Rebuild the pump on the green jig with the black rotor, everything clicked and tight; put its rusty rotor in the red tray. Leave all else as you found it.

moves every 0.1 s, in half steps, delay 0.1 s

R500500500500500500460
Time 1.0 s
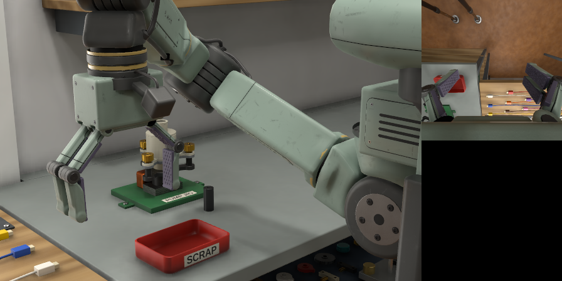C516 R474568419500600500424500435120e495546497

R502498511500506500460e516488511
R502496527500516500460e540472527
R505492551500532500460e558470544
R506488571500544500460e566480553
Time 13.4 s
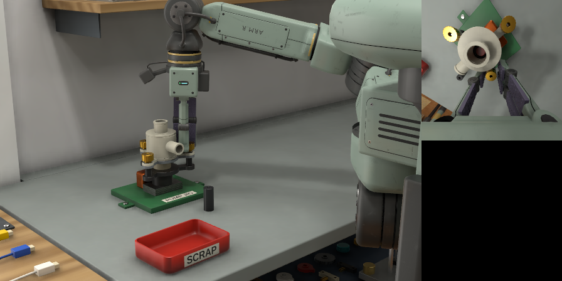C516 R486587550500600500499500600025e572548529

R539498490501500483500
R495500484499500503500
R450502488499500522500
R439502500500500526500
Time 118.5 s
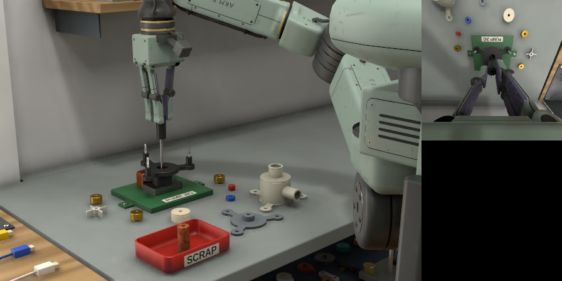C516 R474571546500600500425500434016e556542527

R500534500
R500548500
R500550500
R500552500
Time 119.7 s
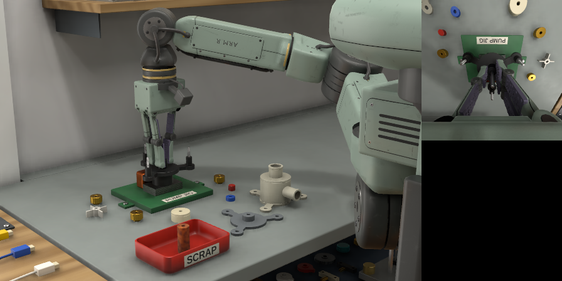C516 R474594546500600500425500434016e561553532

R501504502500500500514
hold
hold
hold
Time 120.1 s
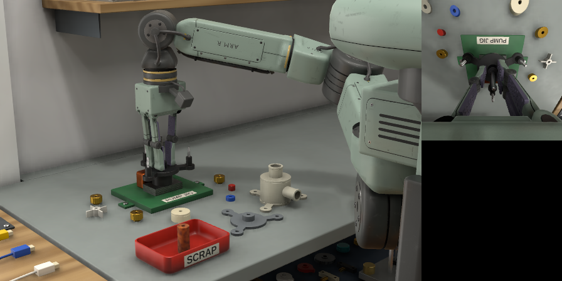C516 R474594546500600500424500434026e561553532

hold
hold
R499478498
R501454494500500500515
R507436477e503462486
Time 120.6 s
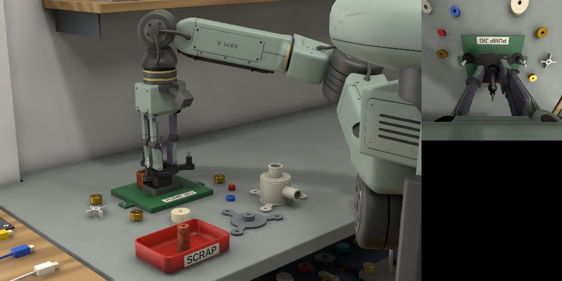C516 R474591546500600500424500434030e561551531

R514438458
R518460442
R522486432
R521514438
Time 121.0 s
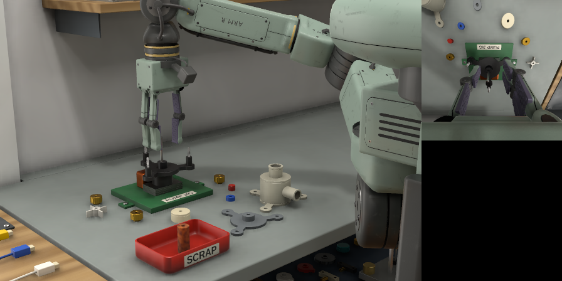C516 R476581538500600500425500434045e563545529

R518532442
R519552439
R522568430
R521566438
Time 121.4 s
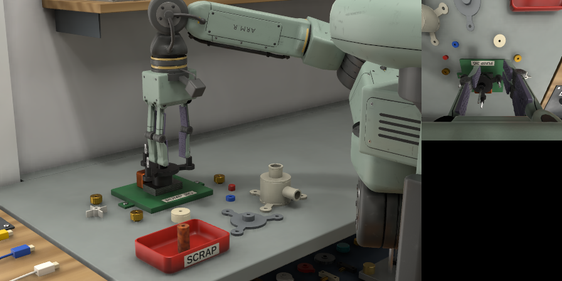C516 R480587526500600500424500434045e568547529

R516556453
R509540473
R505528485
R503520493
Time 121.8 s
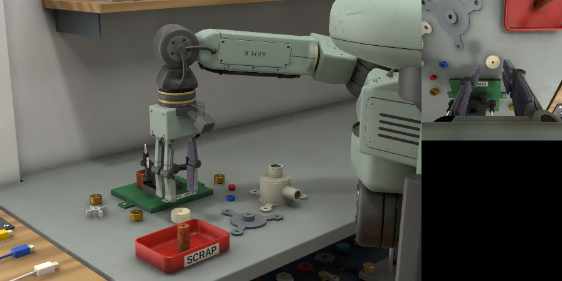C516 R484599516500600500425500434045e572551530

R501514497e502500499
R500510500
hold
R500502500
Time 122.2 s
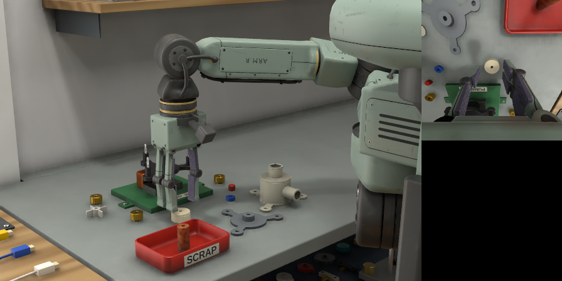C516 R484602515500600500425500434045e572551530

hold
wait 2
R500510500
R500522500
R500524500
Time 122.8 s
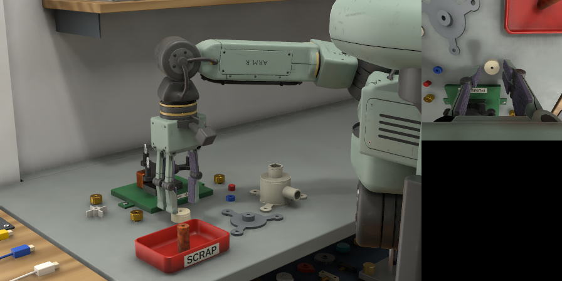C516 R484604515500600500425500434045e572552531

R500520500
R500512500
R500510500
R500506500
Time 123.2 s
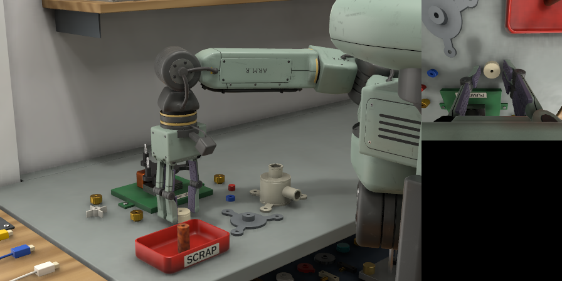C516 R484607515500600500424500434045e573554531

R500504500
R500502500
R500502500500500500478
hold
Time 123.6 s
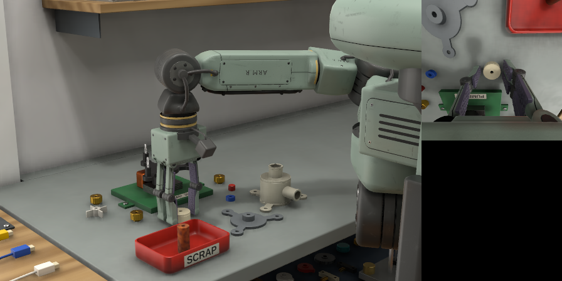C516 R484608515500600500425500434045e573554531

hold
hold
hold
hold
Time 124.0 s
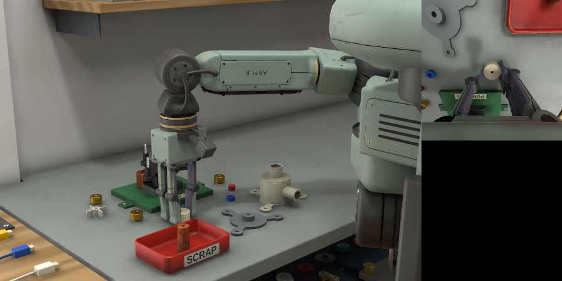C516 R484608515500600500425500434032e573554531

hold
hold
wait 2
R501480502
R497456507
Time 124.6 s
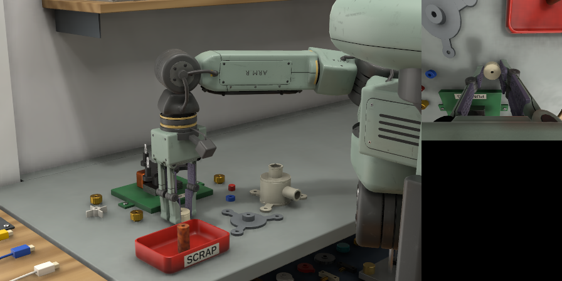C516 R484608515500600500425500434031e573554531

R491432524
R485420544
R479414562
R476418569
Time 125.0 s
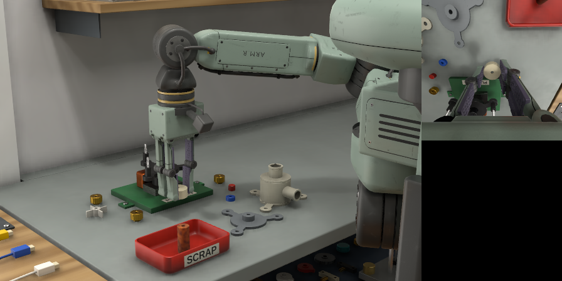C516 R483596519500600500424500434031e571550530

R476424571
R475424574
R475434574
R478450570
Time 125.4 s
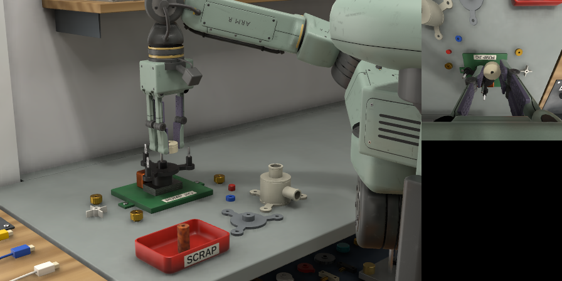C516 R477578536500600499425499434031e562544528

R483482553
R489510535
R494526518
R497526507
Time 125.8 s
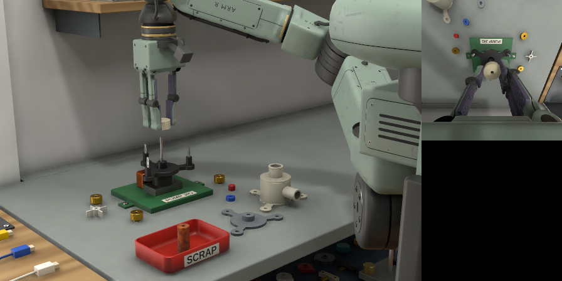C516 R474574545500600499425500434031e557544528

R500518500
R500512500
R500508500
R500506500
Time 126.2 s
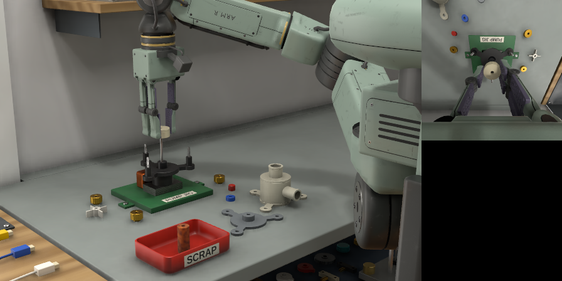C516 R474578546500600500425500434031e558545529

hold
hold
hold
R499518498
R499538498e509508504
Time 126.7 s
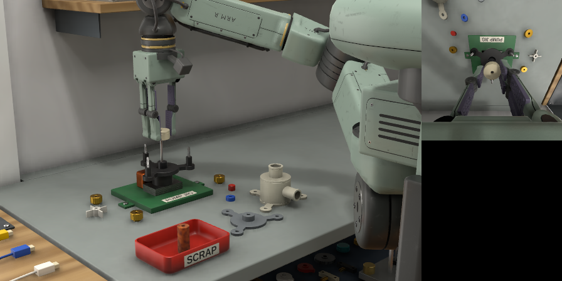C516 R474579546500600500425500434031e558546529

R500552500e511516507
R501560502
R501572502
R498562501
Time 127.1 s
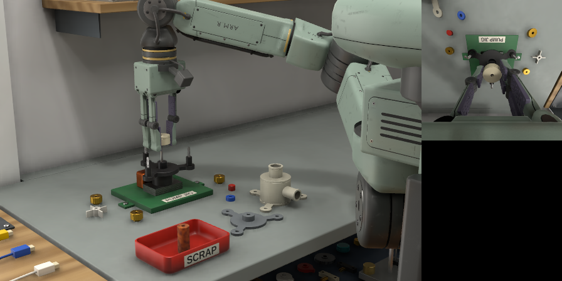C516 R474587546500600501425500434031e560547530

R500522500
R500510500501500502490
R500508500
R500506500500500500514
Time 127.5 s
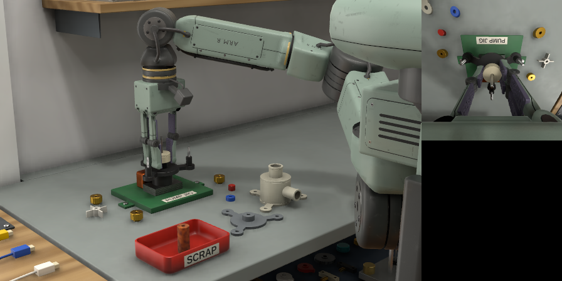C516 R474593546499600500425500434031e561552531

hold
hold
hold
hold
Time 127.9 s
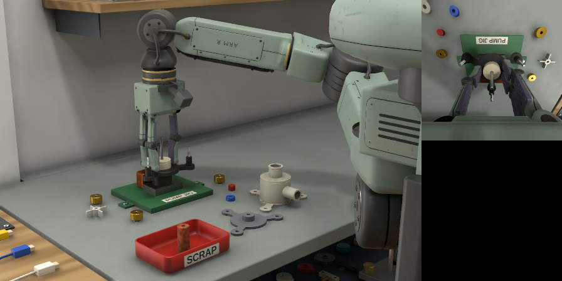C516 R474594546500600500425500434045e561552532

hold
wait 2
R500480500
R502460499
R509442492
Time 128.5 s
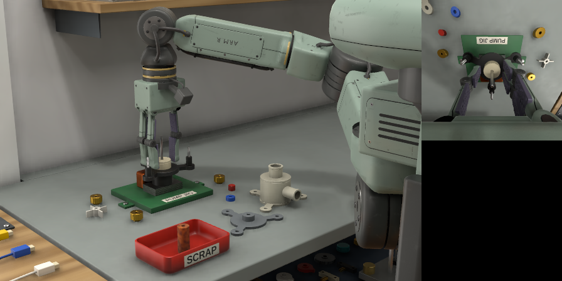C516 R474591546500600500425500434045e561551531

R520442483500500500487
R531458474
R540482466
R549506458
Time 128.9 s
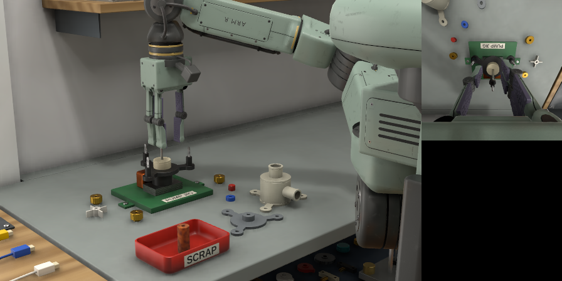C516 R478582542499600500425500434034e563546529

R557520451
R568532442
R573536436
R577538434e582514485
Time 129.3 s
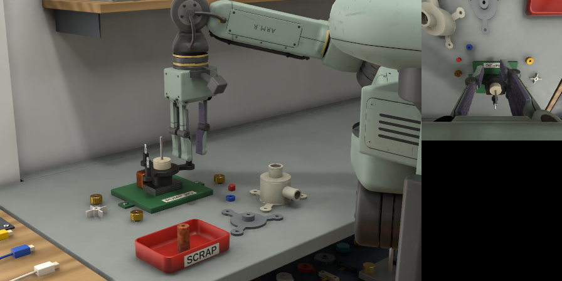C516 R491586531499600501425500434032e576548528

R577540434e580516481
R575542435e576520479
R569540441
R555538452
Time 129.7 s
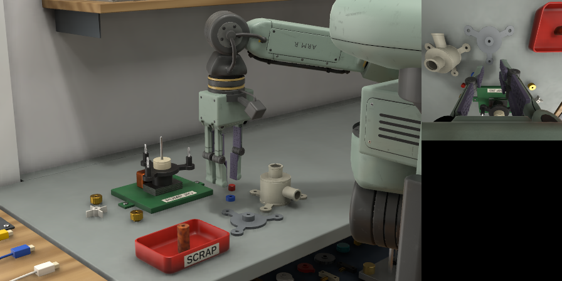C516 R506594518499600501425500434032e593551525

R539532464
R522528479
R513522490
R507516496
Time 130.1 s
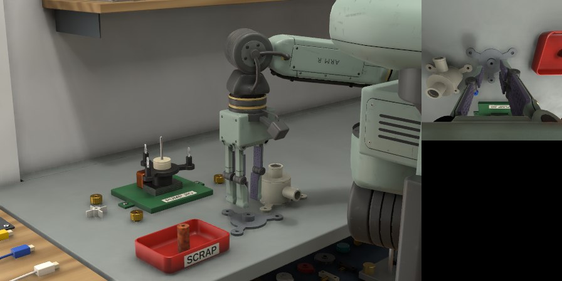C516 R513600511500600500425500434032e602555522

R503510498
R499508498
R500506500
hold
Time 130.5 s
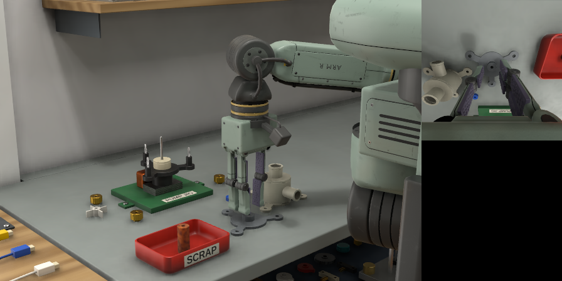C516 R514602511500600500424500434032e603557522

hold
hold
R500508500
R500516500
R500518500
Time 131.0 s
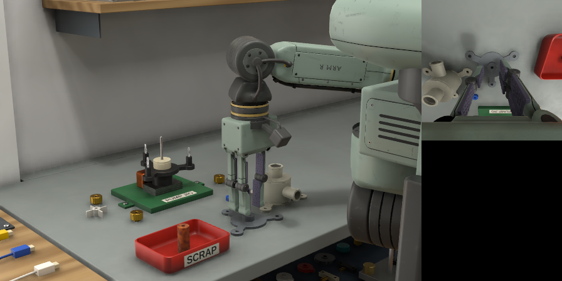C516 R514604511500600500425500434032e603558522

R500514500
R500510500
R500508500
R500506500
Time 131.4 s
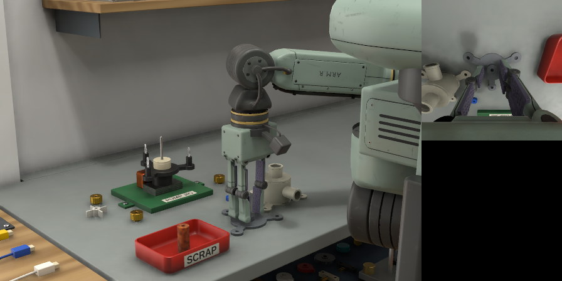C516 R514606511500600500424500434032e603559522

R500504500
hold
R500502500500500500479
hold
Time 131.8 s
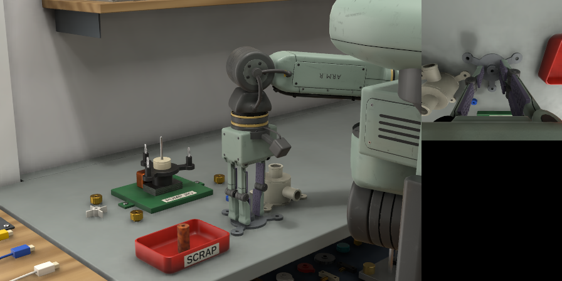C516 R514607511500600500424500434032e603559522

hold
hold
hold
hold
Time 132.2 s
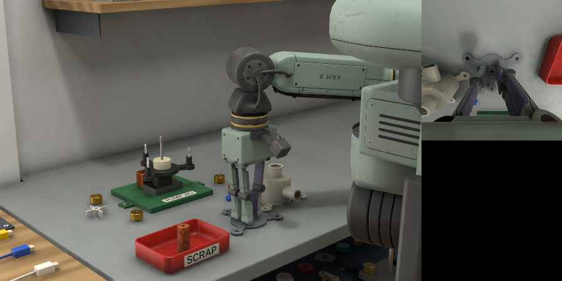C516 R514607511500600500424500434020e603559522

hold
hold
hold
hold
R500478500
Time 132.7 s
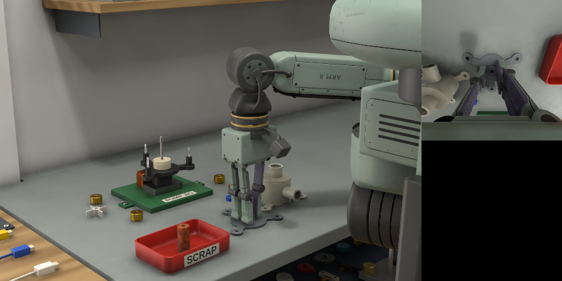C516 R514607511500600500424500434019e603559522

R497456502
R484434512e480462498
R469424526
R452422541
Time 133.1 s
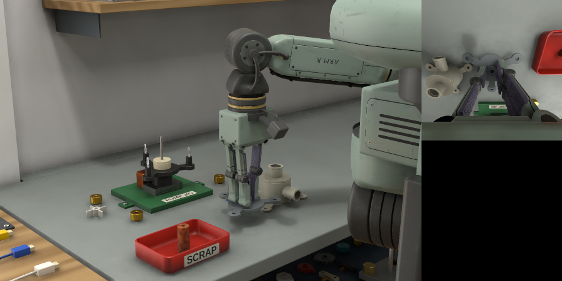C516 R512597513500600500425500434019e601555522

R442428550
R434432557
R432434558
R431434559
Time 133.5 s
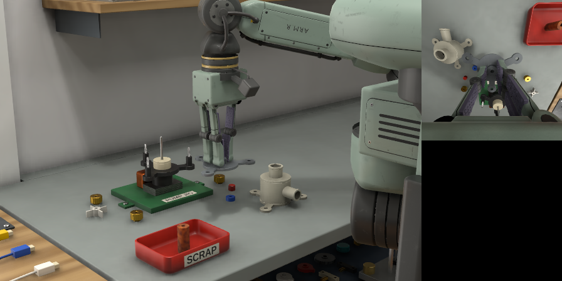C516 R500583523500600499425500434019e589548525

R429438560e420466504
R428450563e418470501
R423460566
R425480565
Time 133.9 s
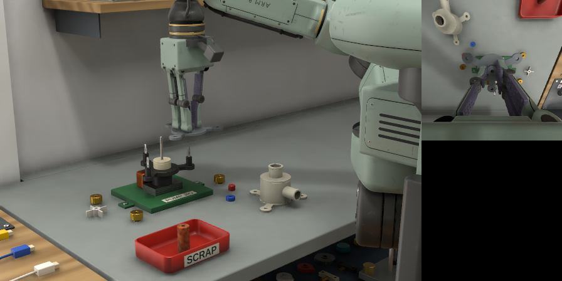C516 R486571535500600499425499434019e572541526

R434502557
R454522540
R479538520
R495538508
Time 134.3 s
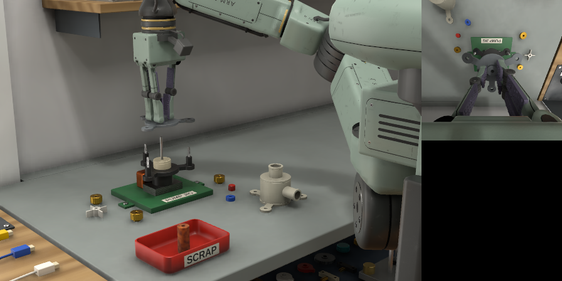C516 R474572545500600499424500434019e557541527

R499528503
R500518500
R500514500
R500508500
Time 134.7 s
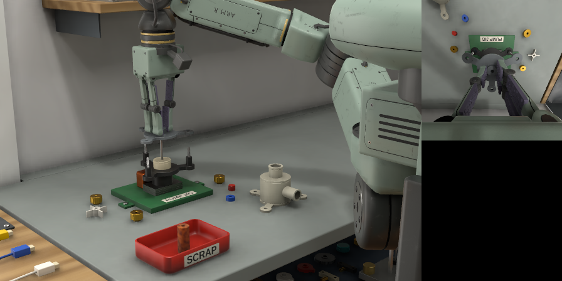C516 R474577546500600500425500434019e558544528

R500504500
hold
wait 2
R500516500
R500532500500498500500
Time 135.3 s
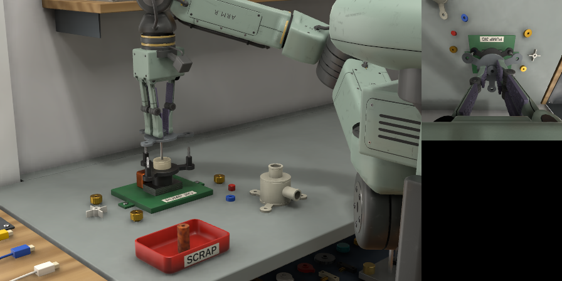C516 R474578546500600500424500434019e558545529

R500540500
R500534500
R500528500
R500520500
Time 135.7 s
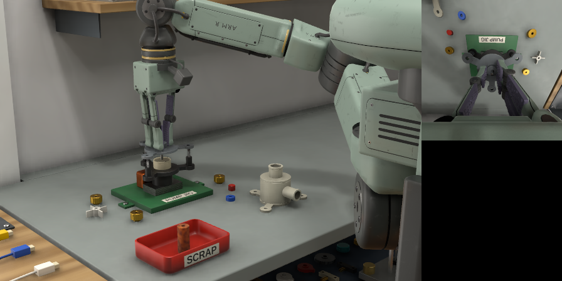C516 R474585546500600500425500434019e560548530

R500514500
R500508500
R500506500
R500504500500500500513
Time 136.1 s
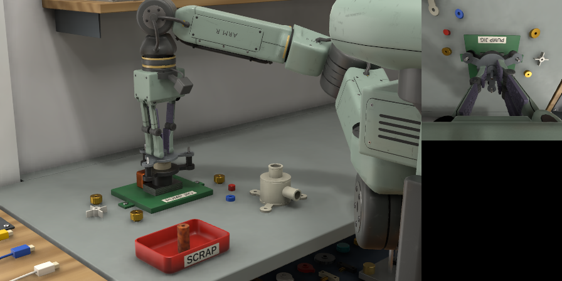C516 R474588546500600500425500434019e560550531

hold
hold
hold
hold
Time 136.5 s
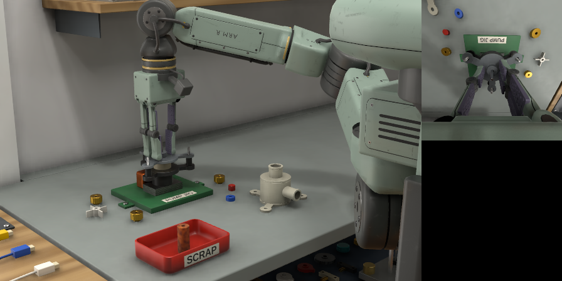C516 R474589546500600500425500434033e560550531

hold
R500478500
R502456499
R511436495
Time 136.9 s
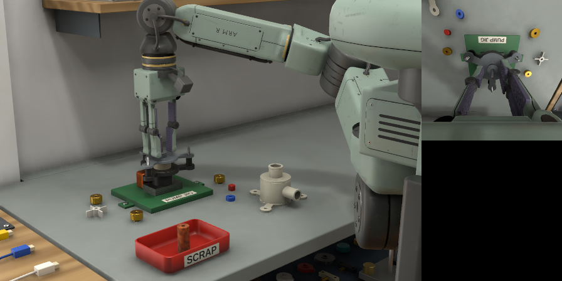C516 R474584546500600500425500434032e560548530

R523436495500500500496
R536456494
R543482490
R548508489e550498497
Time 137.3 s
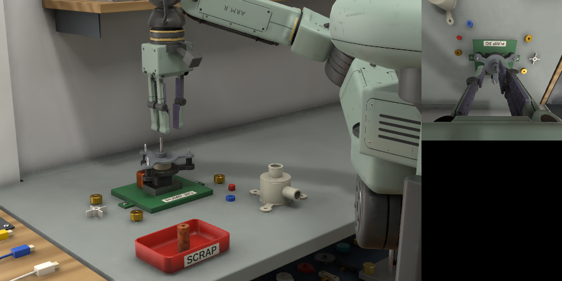C516 R479575544500600500425500434028e562544528

R548526489
R560550487
R570570485499502498500
R577582483
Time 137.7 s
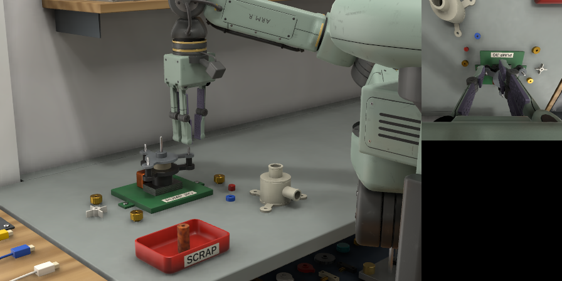C516 R492584541500600500425500434028e578548528

R574580483
R560568487
R543556490
R525542494
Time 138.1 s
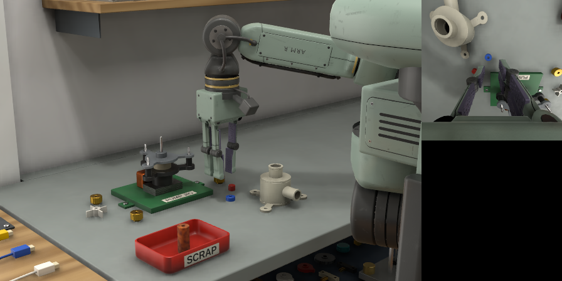C516 R504597539500600500424500434028e590555527

R514530496
R506518499
R503512501
R501510502
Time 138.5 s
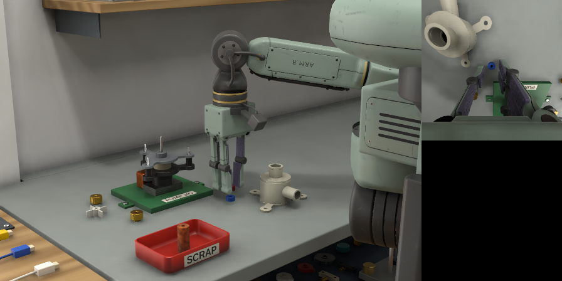C516 R507603538500600500424500434028e595559526

hold
R500502500
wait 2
R500510500
R500518500
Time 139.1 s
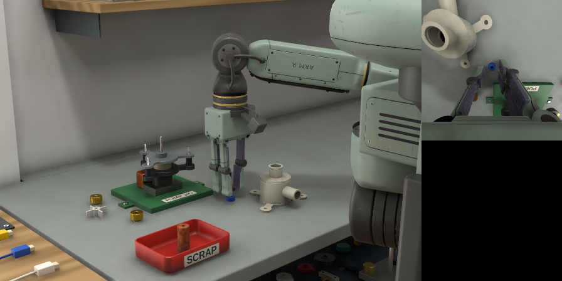C516 R507604538500600500424500434028e595559527

R500520500
R500514500
R500508500
R500506500
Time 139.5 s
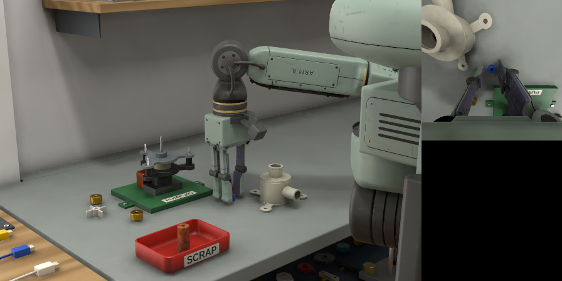C516 R507608538500600500424500434028e595561527

hold
R500500500500500500480
hold
R500500500
